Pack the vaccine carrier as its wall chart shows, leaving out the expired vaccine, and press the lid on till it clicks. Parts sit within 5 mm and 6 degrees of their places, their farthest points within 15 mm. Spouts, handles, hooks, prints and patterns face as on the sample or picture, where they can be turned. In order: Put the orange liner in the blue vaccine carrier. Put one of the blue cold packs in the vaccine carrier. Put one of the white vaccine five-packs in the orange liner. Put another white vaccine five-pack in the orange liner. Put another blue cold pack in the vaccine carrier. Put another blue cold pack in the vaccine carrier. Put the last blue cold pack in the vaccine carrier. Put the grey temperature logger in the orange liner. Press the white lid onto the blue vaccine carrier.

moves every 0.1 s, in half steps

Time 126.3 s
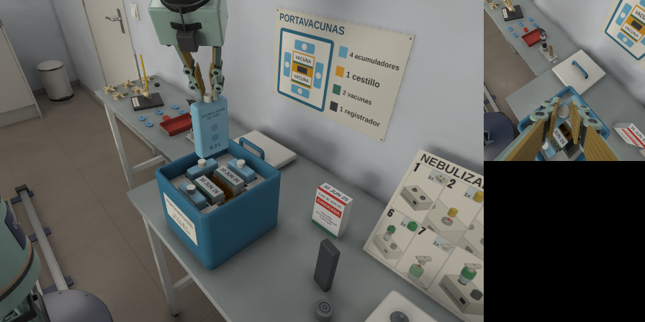C536 R478577421504590544599501490022e381427385

R554506410
R552512414498498498500
R546516425
R537520438
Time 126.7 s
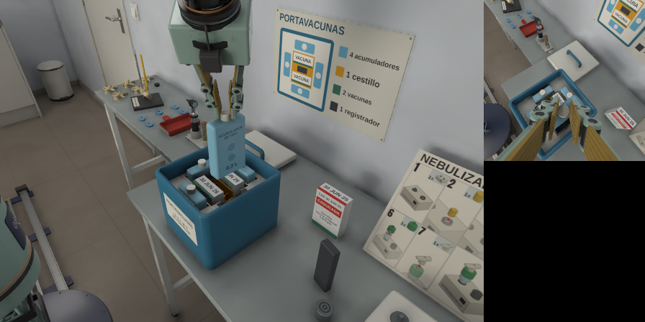C536 R489580403503589545600501492022e391432376

R528518458
R514516478
R505508493
hold
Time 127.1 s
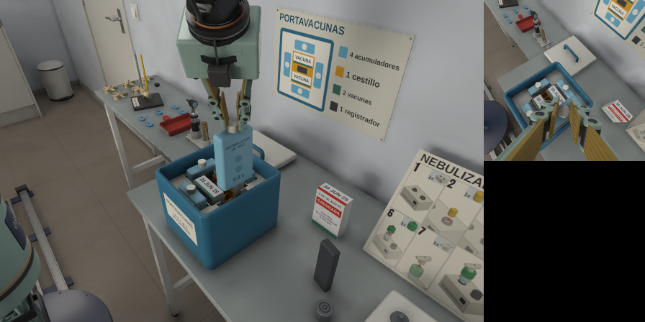C536 R491583399504590544600500491022e396435373

hold
hold
R500516500
R500534500500498500500
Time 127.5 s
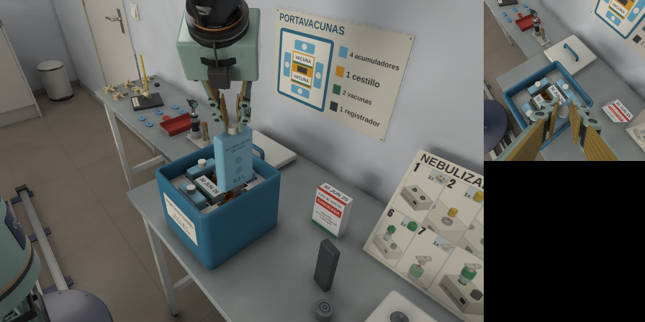C536 R491585399504590544600499491022e396435374

R500552500
R498558500500498502500
R500552500
R500542500
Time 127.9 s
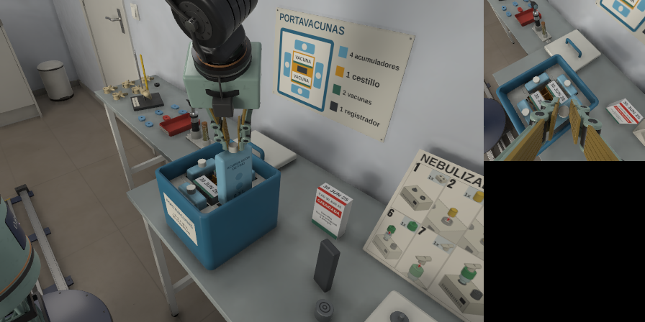C536 R491598399503590544600500493022e404439373

R500538500
R498542500
R500556500
R500568500
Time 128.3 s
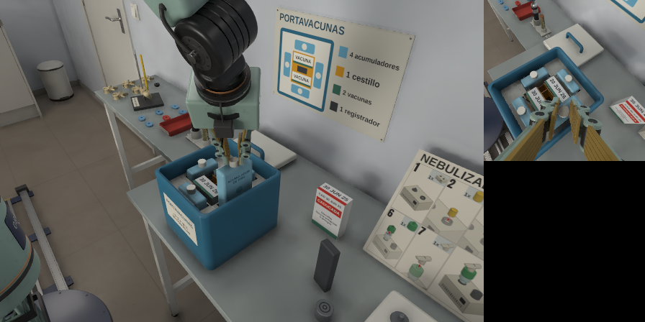C536 R492609399503590544600500493022e410444372

R500578500
R498580498
R498566498
R500550500
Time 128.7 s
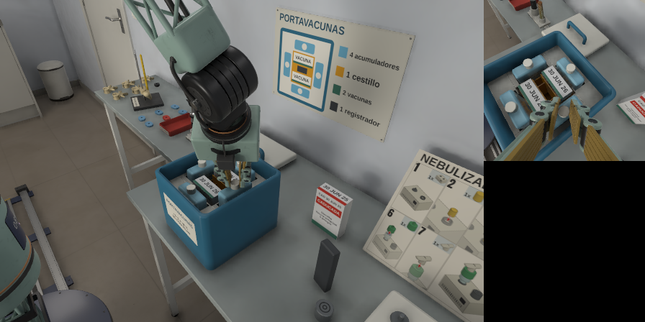C536 R491625399503589545600500493022e421452370

R498530500
R498516500
R498504500
hold
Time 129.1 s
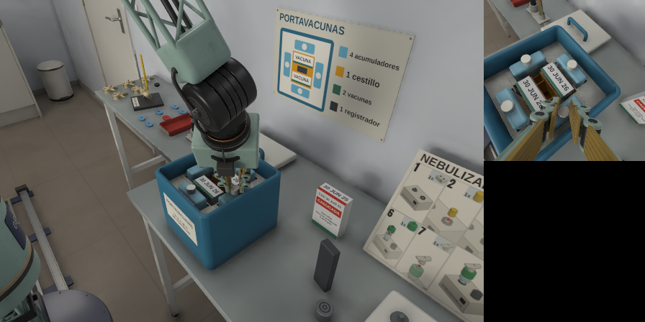C536 R491628399503590544600500493022e423454370

hold
R500504498500500500510
R500504498500500500508
hold
